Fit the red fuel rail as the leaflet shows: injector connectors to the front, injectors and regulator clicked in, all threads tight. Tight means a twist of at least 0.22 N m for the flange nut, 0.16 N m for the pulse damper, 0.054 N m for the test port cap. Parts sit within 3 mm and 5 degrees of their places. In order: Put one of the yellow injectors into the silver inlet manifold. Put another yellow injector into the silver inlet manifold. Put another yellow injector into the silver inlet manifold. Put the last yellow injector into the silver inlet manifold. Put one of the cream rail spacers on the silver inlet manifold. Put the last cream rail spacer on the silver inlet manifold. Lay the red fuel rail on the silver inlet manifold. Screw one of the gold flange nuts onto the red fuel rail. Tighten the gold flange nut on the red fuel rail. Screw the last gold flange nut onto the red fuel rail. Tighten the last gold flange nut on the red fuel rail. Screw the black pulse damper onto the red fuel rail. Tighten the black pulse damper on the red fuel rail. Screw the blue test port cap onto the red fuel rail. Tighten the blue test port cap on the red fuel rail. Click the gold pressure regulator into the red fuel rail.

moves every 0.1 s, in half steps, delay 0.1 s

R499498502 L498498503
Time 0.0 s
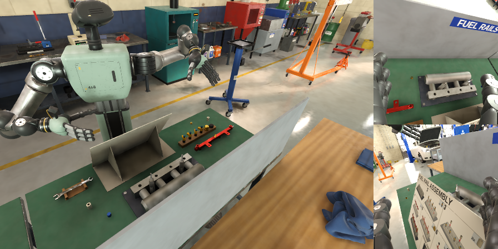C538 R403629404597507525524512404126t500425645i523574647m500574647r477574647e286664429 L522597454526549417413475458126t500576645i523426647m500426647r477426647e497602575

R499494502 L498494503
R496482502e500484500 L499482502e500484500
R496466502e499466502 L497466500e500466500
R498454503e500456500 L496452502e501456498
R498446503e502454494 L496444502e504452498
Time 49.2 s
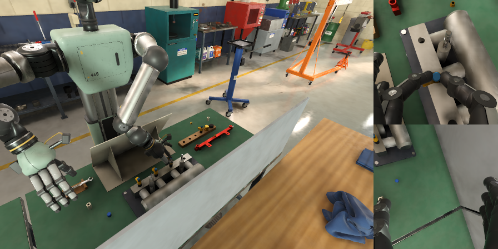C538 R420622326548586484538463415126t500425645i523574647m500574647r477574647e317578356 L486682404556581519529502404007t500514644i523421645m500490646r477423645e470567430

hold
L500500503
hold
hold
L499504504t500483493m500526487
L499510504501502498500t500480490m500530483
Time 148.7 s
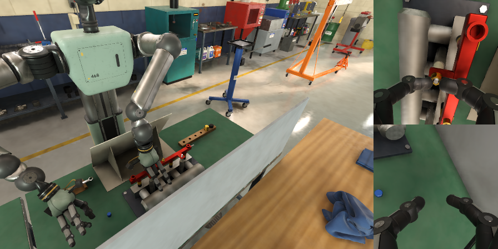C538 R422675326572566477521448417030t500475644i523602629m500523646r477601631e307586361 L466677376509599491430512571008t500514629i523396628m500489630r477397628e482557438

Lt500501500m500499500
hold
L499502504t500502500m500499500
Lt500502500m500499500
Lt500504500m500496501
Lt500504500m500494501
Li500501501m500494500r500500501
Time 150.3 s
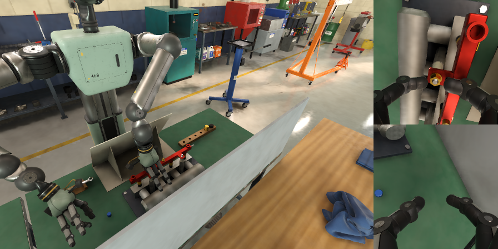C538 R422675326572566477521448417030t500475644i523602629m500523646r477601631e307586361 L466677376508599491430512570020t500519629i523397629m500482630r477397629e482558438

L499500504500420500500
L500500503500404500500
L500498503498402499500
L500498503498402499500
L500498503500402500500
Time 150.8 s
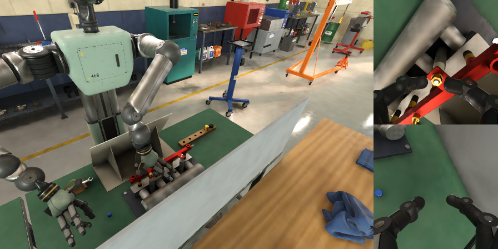C538 R422675326572566477521448417030t500475644i523602629m500523646r477601631e307586361 L467677376512599498401512509020t500519629i523397629m500482630r477397629e482564436

L498498503500402500500
L498498503500402500500
L500500503500400500500
L502500504500402500500e492524494
L501498506500402500500
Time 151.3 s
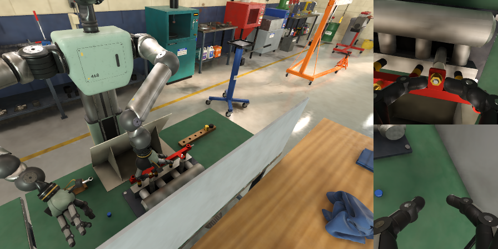C538 R422675326572566477521448417030t500475644i523602629m500523646r477601631e307586361 L467677376508599509435512425020t500519629i523397629m500482630r477397629e481574434

L500496503498400499500e498506499
L500500503500400500500
L500498503500400500500e509506501
L501500506500402500500e516506509
L502496504500402500500e521508512
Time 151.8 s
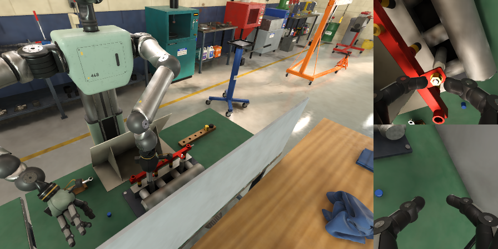C538 R422675326572566477521448417030t500475644i523602629m500523646r477601631e307586361 L466677376497599512523512403020t500519629i523397629m500482630r477397629e483577435

L499498504500400500500e522506513
L499498504500400500500
L499500504500402500500
L499500504500402500500e529524521
L500498503500402500500e529508521
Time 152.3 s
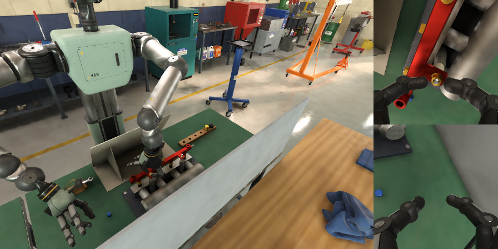C538 R422675326572566477521448417030t500475644i523602629m500523646r477601631e307586361 L466677376489599505592512462020t500519629i523397629m500482630r477397629e491580440

Re504504498 L500496503499408502500
L499496504500442500500
L500498503500480500500
L499502504
hold
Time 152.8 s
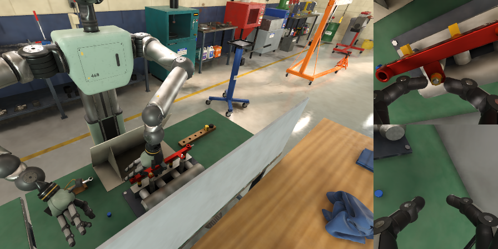C538 R422675327572566477521448417030t500475644i523602629m500523646r477601631e307586361 L467677376488599497596512524020t500519629i523397629m500482630r477397629e497582444

Lt500498500m500501500
L499498504497500500500t500495500m500505500
L499496504497498500500
Lt500496500m500505500
L500498503t500497500m500505500
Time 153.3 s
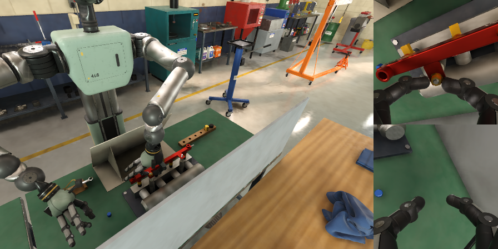C538 R422675326572566477521448417030t500475644i523602629m500523646r477601631e307586361 L466677376488599496596513524013t500516629i523397629m500486630r477397629e498582445

Lt500497500m500505500
Lt500497500m500505500
Lt500499499i500501501m500503498r500501501
L500500503t500498498i500504504m500505497r500504504
Lt500496497i500506505m500506496r500505504
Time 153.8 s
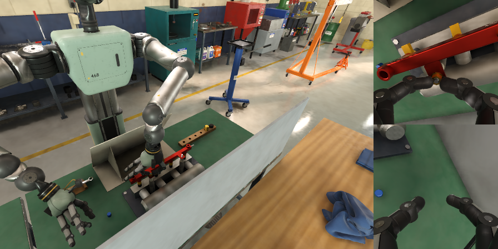C538 R422675326572566477521448417030t500475644i523602629m500523646r477601631e307586361 L466676376488599496596513525007t500514629i523398629m500489631r477397629e498582445

Lt500496498m500506497
Li500497497r500496496
Li500494495
hold
hold
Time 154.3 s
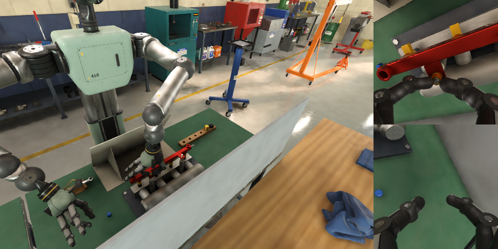C538 R422675326572566477521448417030t500475644i523602629m500523646r477601631e307586361 L466677376488599496596513525007t500514629i523398629m500489631r477397629e498582445

Li500499499
Li500498498
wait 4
L500500503498542499500
L500500503498586499500
L500500503500602500500
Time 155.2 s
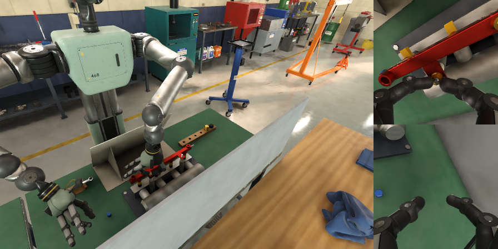C538 R422675326572566477521448417030t500475644i523602629m500523646r477601631e307586361 L466677376488599498599512503007t500514629i523395627m500489631r477396628e497581444

L500500503500602500500
L500500503500602500500
L500500503500602500500
L500502503498602499500e446468472
L500500503498602499500
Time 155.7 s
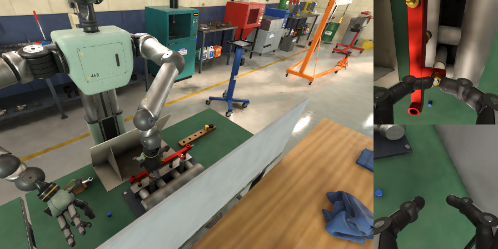C538 R422675326572566477521448417030t500475644i523602629m500523646r477601631e307586361 L466677376491599509558512420007t500514629i523395627m500489631r477396628e487574437

L499500504500602497500i500501501e464496482
L499500504500602500500e473508486
L499502504500602500500e483506490
L499502504500602500500e486504492
L499502504500602500500e491502496
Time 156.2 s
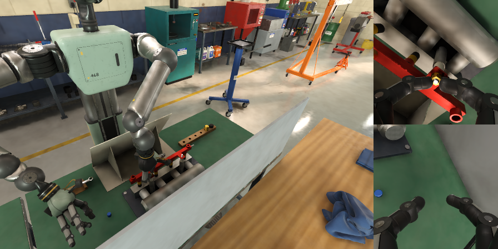C538 R422675326572566477521448417030t500475644i523602629m500523646r477601631e307586361 L467677376503599511467511406007t500514629i523395627m500489631r477396628e479570433

L499502504500604500500e500500500
L499502504500602500500e503494502
L499502504500600500500e511500505
L499502504500604500500
L499502504500602500500
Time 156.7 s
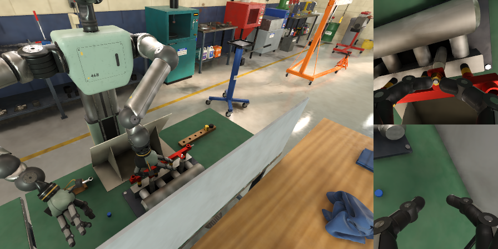C538 R422675326572566477521448417030t500475644i523602629m500523646r477601631e307586361 L467677376511599503404512475007t500514628i523396627m500489631r477396628e480568434

L499502504500602500500
L499502504499600502500
L499502504499588502500
L499502504500574500500
L500502503500562500500e469460495
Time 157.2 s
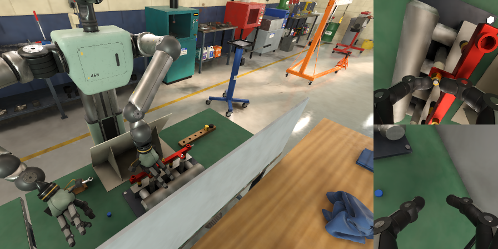C538 R422675326572566477521448417030t500475644i523602629m500523646r477601631e307586361 L466677375510599492421513560007t500514629i523396627m500489631r477396628e482560437

L500502503500538500500e461460492
L499500504500514500500
hold
hold
Lt500497499m500505498
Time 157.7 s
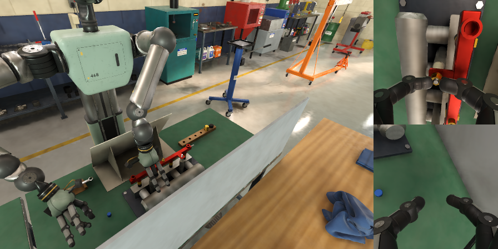C538 R422675326572566477521448417030t500475644i523602629m500523646r477601631e307586361 L466677375508599490437513577007t500514629i523396627m500489631r477396628e477553436

Lt500499499m500502499
Lt500501500m500499500
hold
Lt500502500m500499500
Lt500502500m500498500
L500500503t500504500m500496500
Lt500505500m500493500
Li500501501m500495500r500501501
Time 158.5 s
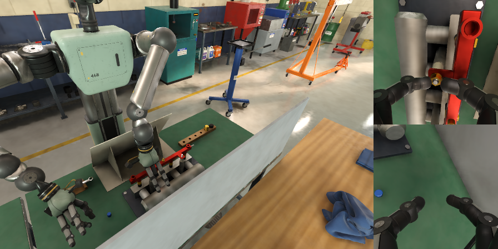C538 R422675326572566477521448417030t500475644i523602629m500523646r477601631e307586361 L466677376508599490437512577012t500516628i523396627m500486630r477396628e477553436

hold
Li500501501
Li500501501
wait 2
L500498503500492500500
L500498503500456500500
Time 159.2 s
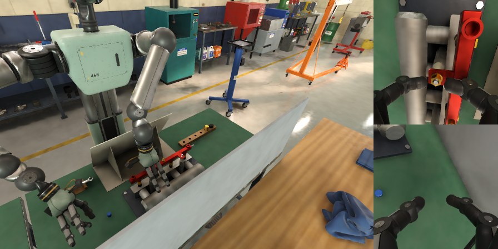C538 R422675326572566477521448417030t500475644i523602629m500523646r477601631e307586361 L466677375508599490436513576021t500520628i523397629m500482630r477397629e477553436

L499498502500416500500e513542495
L499498502500396500500e522566493
L500498503500394500500
L502498504500394500500
L499498504500394500500
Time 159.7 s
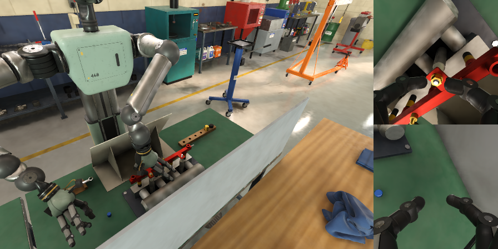C538 R422675326572566477521448417030t500475644i523602629m500523646r477601631e307586361 L467677375511599499401512504021t500520628i523397629m500481630r477397629e481563435

L499500504500396500500
L499500504500396500500
L499498504500394500500
L500498503500394500500
L500498503500394500500e494520498
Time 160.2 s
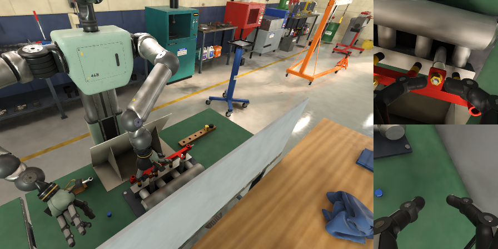C538 R422675326572566477521448417030t500475644i523602629m500523646r477601631e307586361 L467677376506599509443511418021t500520628i523397629m500481630r477397629e481573434

L500498503500394500500e497510500
L500498503500394500500e502502504
L499500504500394500500
L501498506500396500500e522512513
L501500506500394500500e525512517
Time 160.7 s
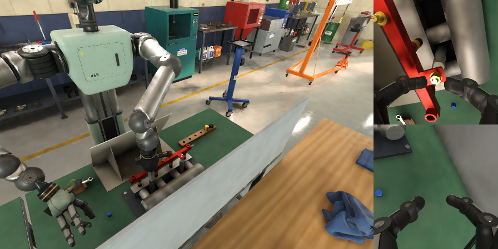C538 R422675326572566477521448417030t500475644i523602629m500523646r477601631e307586361 L466677376495599510539512409021t500520628i523397629m500481630r477397629e484577435

L502496504500394500500e528510520
L500498503499392502500
L499500504499394502500e535524523
L499498504500396500500e527510521
L499498504500394500500
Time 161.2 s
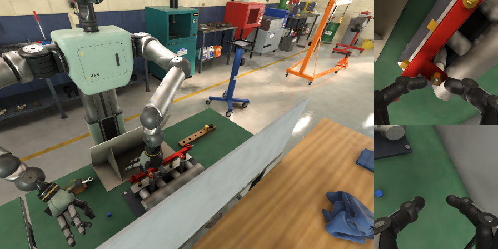C538 R422675326572566477521448417030t500475644i523602629m500523646r477601631e307586361 L466677376488599501598512485021t500520628i523397629m500481630r477397629e493581442

L500498503500394500500
L500498503499394502500e518514515
L500498503499392502500e514506512
L499498504500394500500
L499498504500402500500
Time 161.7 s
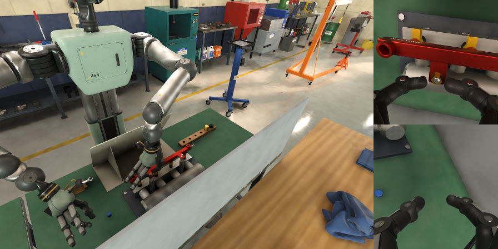C538 R422675326572566477521448417030t500475644i523602629m500523646r477601631e307586361 L467677375492599490564513575021t500520628i523397629m500481630r477397629e500584447

L499498504500440500500
hold
hold
L500498503
Lt500498500m500501500
L500498503499504502500t500495500m500505500
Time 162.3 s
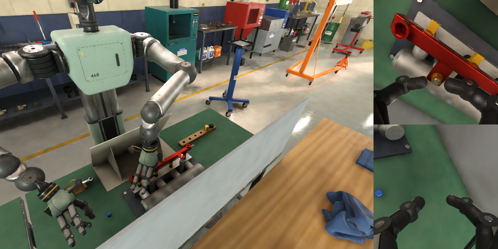C538 R422675326572566477521448417030t500475644i523602629m500523646r477601631e307586361 L467677376497599488533512594021t500520628i523397629m500481630r477397629e500588448

L500500503499508502500e500494500
L500500503499508502500m500505500
Lt500497500m500505500
Lm500505500
Lt500497500m500505500
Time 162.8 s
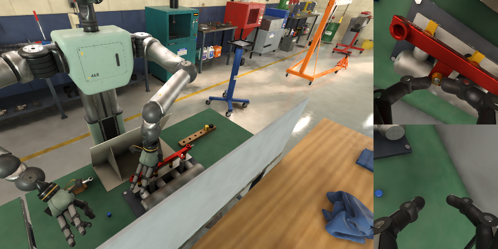C538 R422675326572566477521448417030t500475644i523602629m500523646r477601631e307586361 L467677375495599488537513592010t500516629i523397629m500487630r477397629e501587448

Lt500500499m500502499
Lt500498498i500502502m500505497r500503503
Li500504503r500504504
Lt500497499i500504503m500505498r500506505
Li500497497r500497497
Lr500497497
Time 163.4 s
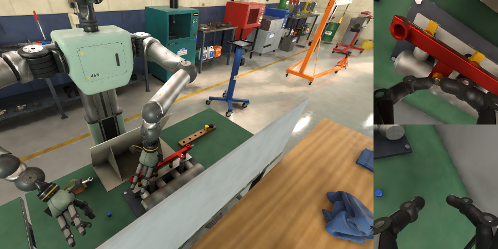C538 R422675326572566477521448417030t500475644i523602629m500523646r477601631e307586361 L467677375495599488537513592008t500515628i523401632m500490630r477401632e501587448

Lr500495495
Lr500498498
hold
hold
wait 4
L499500504500542500500
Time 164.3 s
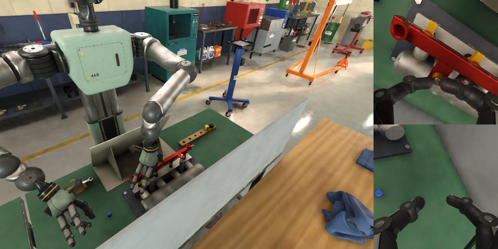C538 R422675326572566477521448417030t500475644i523602629m500523646r477601631e307586361 L467677375495599488537513592008t500515629i523396628m500489630r477397628e501587448

L499500504500584500500
L499500504500598500500
L499500504500600500500e479470481
L502500504500600500500
L502500504498598499500
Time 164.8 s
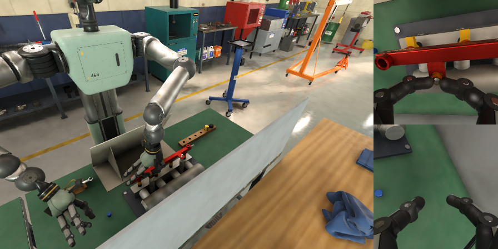C538 R422675326572566477521448417030t500475644i523602629m500523646r477601631e307586361 L466677376488599495591513539008t500515629i523396628m500489631r477397628e499582446

L502500504498598499500
L502502504500598500500
L502502504500600500500
L502500504498600499500e452470471
L502502504500600497500
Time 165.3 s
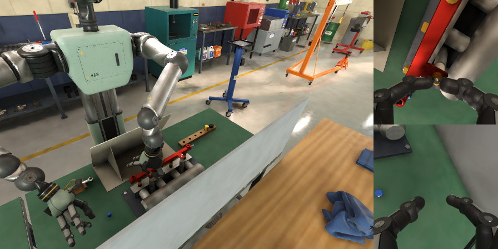C538 R422675326572566477521448417030t500475644i523602629m500523646r477601631e307586361 L466677376488599506585513449008t500514628i523396628m500489630r477397628e490575439

L502502504501598498500
L502500504500598500500e461498480
L502500504500600500500e476512485
L500502503498600499500e481516489
L500502503498598499500e484506491
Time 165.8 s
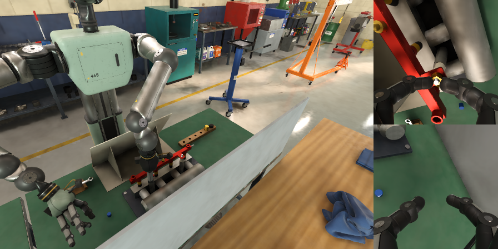C538 R422675326572566477521448417030t500475644i523602629m500523646r477601631e307586361 L466677376499599512508512401008t500514628i523396628m500489630r477397628e480570434

L500502503500598500500e486498492
L500502503500600500500e491500496
L500502503500600500500e500500500
L500502503500600500500e503494502
L499502502500598500500e511498505
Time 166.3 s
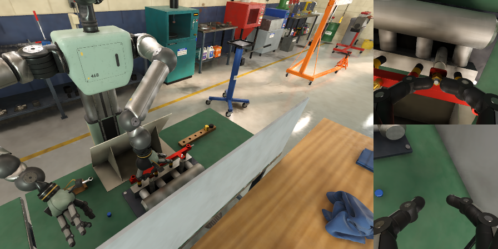C538 R422675326572566477521448417030t500475644i523602629m500523646r477601631e307586361 L467677376509599508425512435008t500515628i523396628m500489630r477397628e479570433

L499502502499598502500
L499502502499598502500
L498502503498594499500
L498502503498558499500
hold
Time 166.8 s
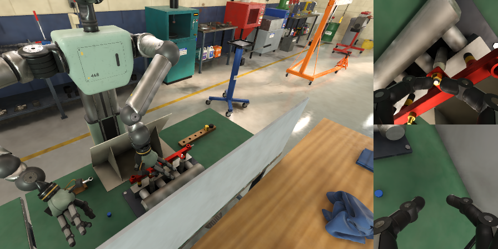C538 R422675326572566477521448417030t500475644i523602629m500523646r477601631e307586361 L467677376513599497402513516008t500515628i523396628m500489630r477397628e481564435

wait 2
Lt500499499m500503499
Lt500500499m500501500
Lt500501500m500499500
hold
L498500503t500502500m500498500
hold
Lt500505500m500494500
Lt500504501i500500501m500493501
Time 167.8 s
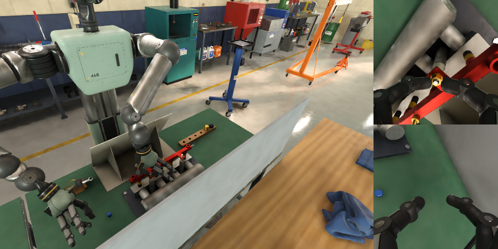C538 R422675326572566477521448417030t500475644i523602629m500523646r477601631e307586361 L467677376512599497403513519011t500516628i523396628m500487630r477397628e481563436

Lr500501501
Lm500498500
Li500501501
hold
L500500503
L502500501
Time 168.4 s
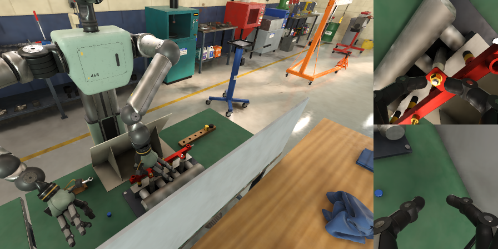C538 R422675326572566477521448417030t500475644i523602629m500523646r477601631e307586361 L466677376512599497403512519021t500520629i523397629m500482630r477398629e481563436

L502500501500480500500
L500498503500442500500
L499498504500414500500
L500498503500406500500
L500498503500406500500
